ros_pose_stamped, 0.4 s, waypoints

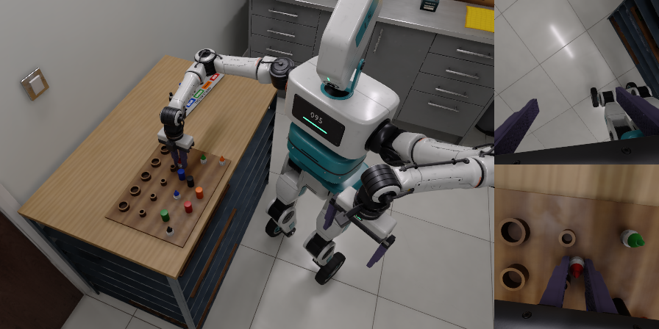R 448 -385 23, 0 0 -100, -40 91 0, 25. L 388 327 308, 0 0 -100, 0 -100 0, 128. Base. Camera 865 448 1129, -43 -46 -78, -74 67 1
right_pose: {position: {x: 0.4481, y: -0.3850, z: 0.0227}, orientation: {x: 0.207, y: -0.978, z: 0.002, w: 0.001}}
right_gripper: {position: 0.0245}
left_pose: {position: {x: 0.3878, y: 0.3267, z: 0.3083}, orientation: {x: -1.000, y: 0.000, z: 0.000, w: 0.000}}
left_gripper: {position: 0.1280}
base: {forward: 0.0000, left: 0.0000, turn_left: 0.000}

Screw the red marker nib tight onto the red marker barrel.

right_pose: {position: {x: 0.4375, y: -0.3957, z: 0.0655}, orientation: {x: 0.220, y: -0.976, z: 0.002, w: 0.001}}
right_gripper: {position: 0.0195}
